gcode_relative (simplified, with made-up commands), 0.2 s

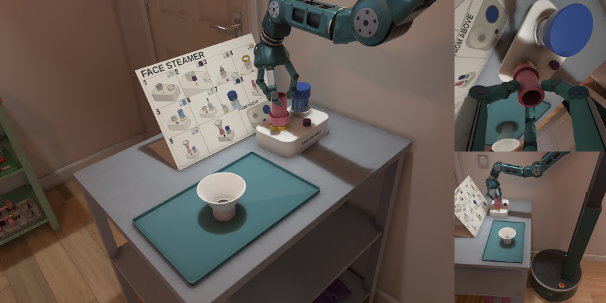R 582 98 156, -19 -8 -98, -91 -35 20, 42, tips 0 -29 152, 25 15 153, -25 15 152. Base. Camera -226 585 601, 78 -30 -55, -41 -91 -9

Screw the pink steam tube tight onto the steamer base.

G91 G1 X-1.2 Y0.5 Z0.2 A0.3 B0.4 C17.0 S44.1
M100 (thumb) 0.0 -1.8 0.2
M100 (index) 1.9 1.8 0.6
M100 (middle) -1.9 1.0 0.3
